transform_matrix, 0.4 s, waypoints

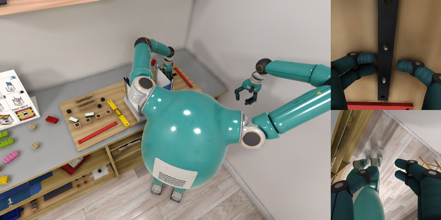R 299 -242 255, 0 1 -100, -6 -100 -1, 31, tips 0 -25 145, 12 23 147, -12 23 147. L 557 271 8, 0 0 -100, 67 74 0, 32, tips 0 25 129, 12 -24 130, -12 -24 130. Base. Camera -489 8 1001, 59 13 -79, 32 -94 8
right matrix: 0.998 -0.061 -0.001 0.299 -0.061 -0.998 0.008 -0.242 -0.001 -0.008 -1.000 0.255; gripper: 0.031; thumb: 0.000 -0.025 0.145; index: 0.012 0.023 0.147; middle: -0.012 0.023 0.147
left matrix: -0.738 0.674 -0.002 0.557 0.674 0.738 0.002 0.271 0.003 0.000 -1.000 0.008; gripper: 0.032; thumb: 0.000 0.025 0.129; index: 0.012 -0.024 0.130; middle: -0.012 -0.024 0.130
base: 0.000 0.000 0.000

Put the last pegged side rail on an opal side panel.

right gripper: 0.030; thumb: 0.000 -0.024 0.145; index: 0.012 0.023 0.146; middle: -0.012 0.023 0.146
left matrix: -0.738 0.675 -0.003 0.557 0.675 0.738 0.002 0.271 0.004 0.000 -1.000 0.007; gripper: 0.019; thumb: 0.000 0.019 0.130; index: 0.012 -0.016 0.130; middle: -0.012 -0.016 0.130
